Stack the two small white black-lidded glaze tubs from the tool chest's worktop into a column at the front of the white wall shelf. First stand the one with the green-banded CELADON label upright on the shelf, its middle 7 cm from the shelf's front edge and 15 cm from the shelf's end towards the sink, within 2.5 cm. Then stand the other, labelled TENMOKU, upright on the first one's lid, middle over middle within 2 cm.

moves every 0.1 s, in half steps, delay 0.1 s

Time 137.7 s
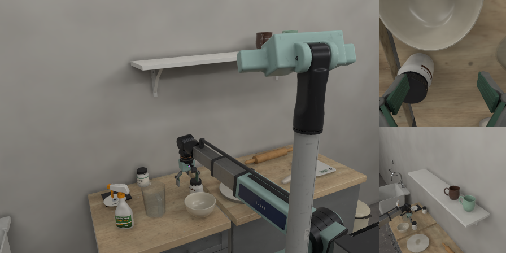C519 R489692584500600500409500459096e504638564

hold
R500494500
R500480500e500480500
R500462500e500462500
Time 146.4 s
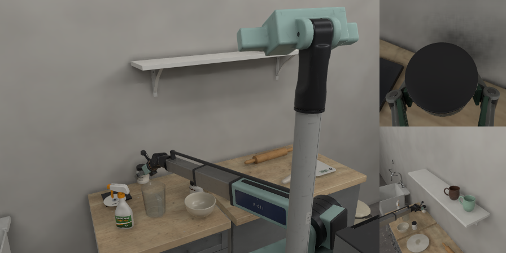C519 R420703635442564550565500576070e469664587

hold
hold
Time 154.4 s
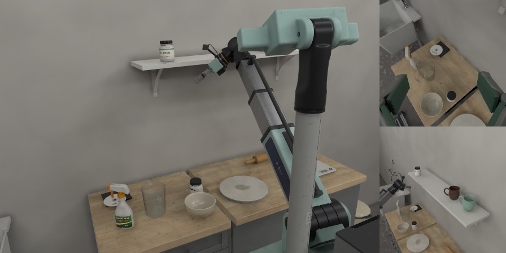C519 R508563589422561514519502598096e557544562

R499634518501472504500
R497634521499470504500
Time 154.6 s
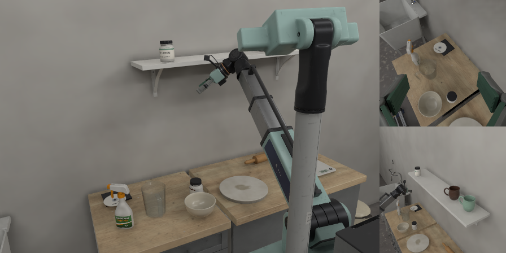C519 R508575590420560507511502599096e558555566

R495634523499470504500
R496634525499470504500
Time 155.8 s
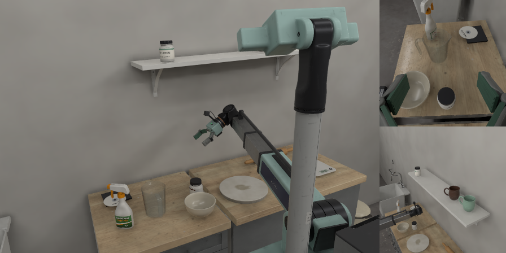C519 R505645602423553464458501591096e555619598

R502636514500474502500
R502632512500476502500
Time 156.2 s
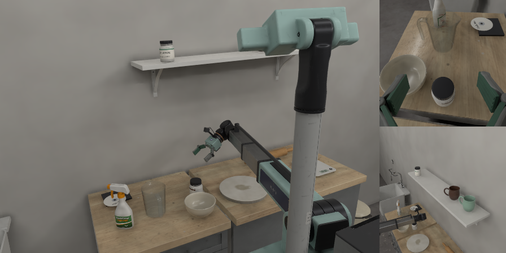C519 R505668604429551452444500583096e552640607

R504582499500486502500
R504558497500490500500
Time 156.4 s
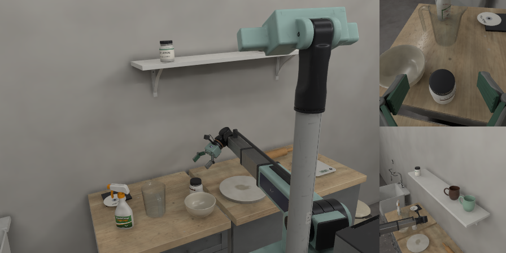C519 R506678605431550448440500580096e551649610

R502532500
hold
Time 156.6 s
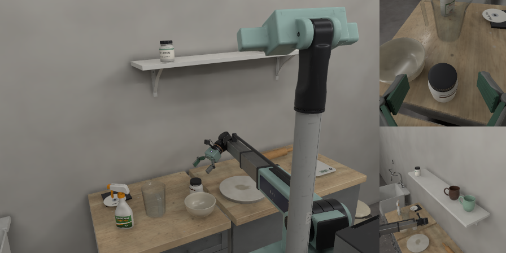C519 R506684605432550445437500578096e550654611

hold
hold
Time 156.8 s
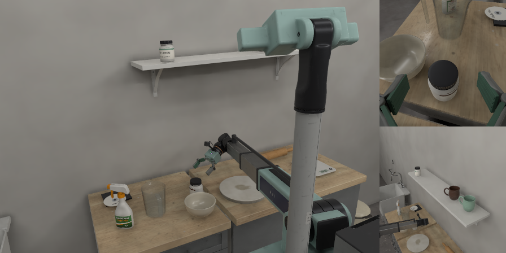C519 R506686605433550445436500577096e550656612

R497514496
R493530491
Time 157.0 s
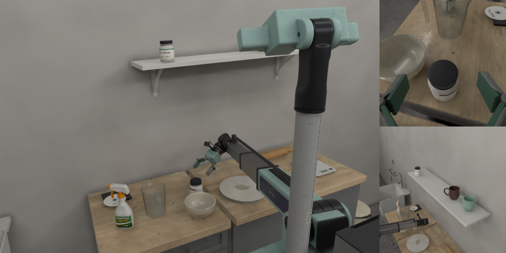C519 R506686605433550445436500577096e550656612

R486550486
R483560484
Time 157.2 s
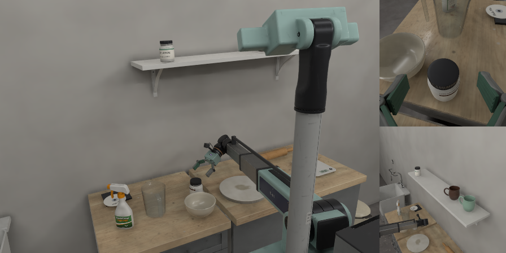C519 R505689604433550445436500577096e549657611

R483564484
R484562486500502500500
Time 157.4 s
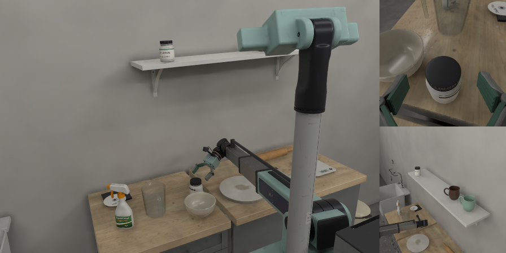C519 R504694602433550445436500577096e548662610

R484556488
R486550488
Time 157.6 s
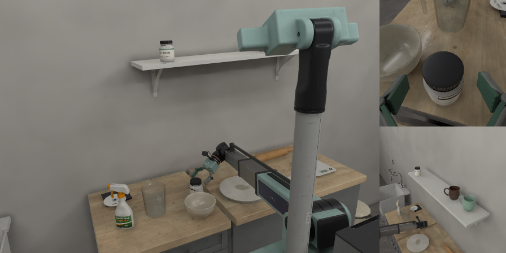C519 R502700601433550445437500577096e547667609

R488544490
R489540492
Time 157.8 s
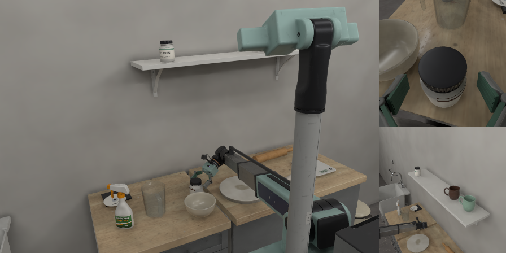C519 R501704600433550445437500578096e546671608

R491534491
R491528493
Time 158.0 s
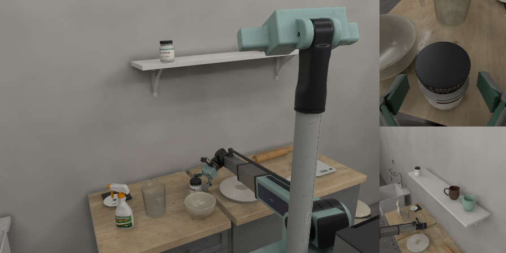C519 R500707600433550445437500578096e545674607

R495518495
hold
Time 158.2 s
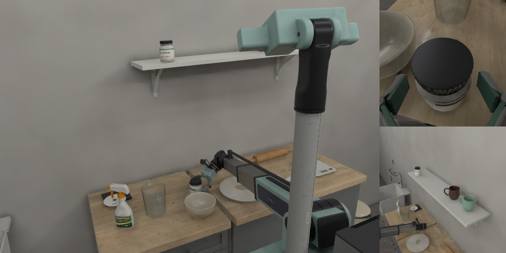C519 R499710599433550445437500578096e545676606

hold
R500500500500500500460
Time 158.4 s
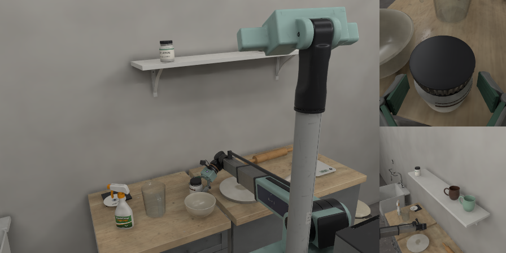C519 R499710599433550445437500578096e544677606

R500500500500500500460
R500500500500500500460
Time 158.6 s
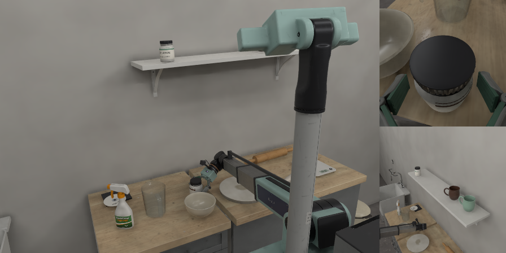C519 R499710599433550445437500578091e544677606

R500500500500500500460
R500500500500500500490
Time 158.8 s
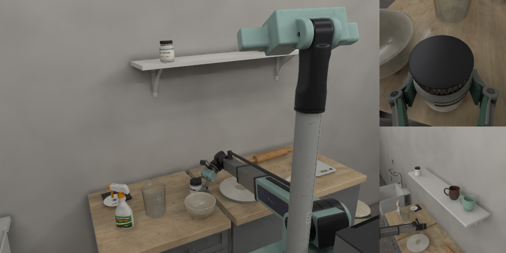C519 R499710599433550445437500578069e544677606

R500500500500500500490
R500498500500500500490
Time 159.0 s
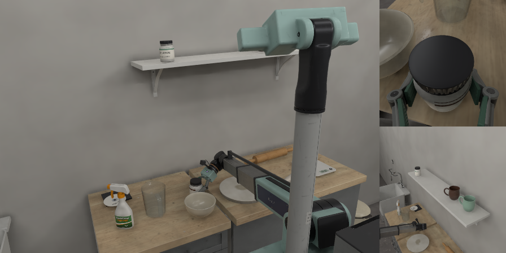C519 R499710599433550445437500578069e544677606

R500488500
R500474500
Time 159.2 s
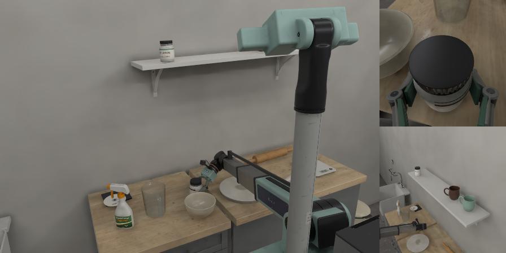C519 R499710599433550445437500578069e544677606

R500456500
R500444500
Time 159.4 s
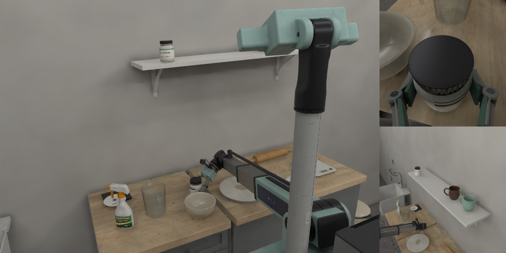C519 R499708599433550445437500578069e544676606

R500446500
R500456500
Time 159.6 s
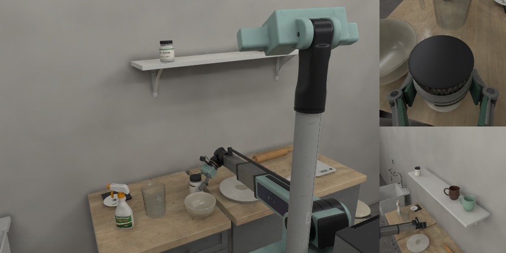C519 R499703599433550445437500578069e544672606

hold
R500488500
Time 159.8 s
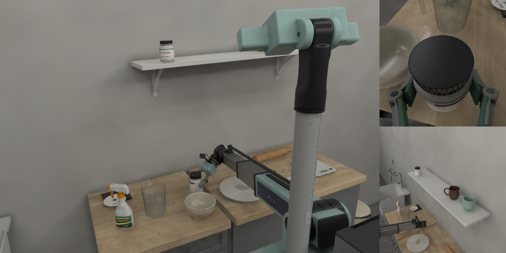C519 R499700599433550445437500578069e544668606

hold
hold
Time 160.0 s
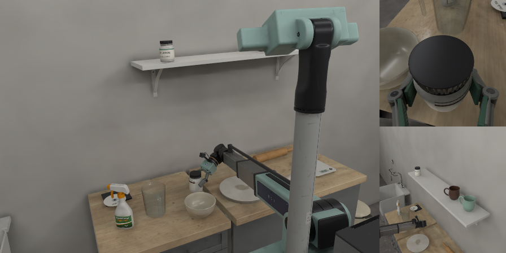C519 R499699599433550445437500578069e544667606

R500480502
R500460502500502500500
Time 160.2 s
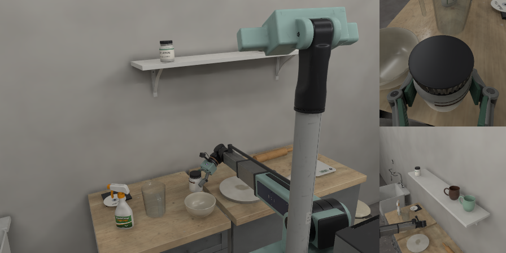C519 R499699599433550445437500578069e544667606

R498428502500506500500
R498406500500510500500
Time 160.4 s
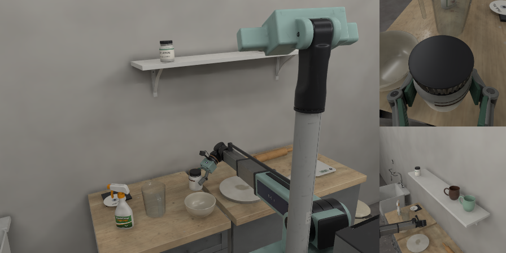C519 R499695599433550446437500578069e544665606

R496382501500512500500
R496370499500514500500
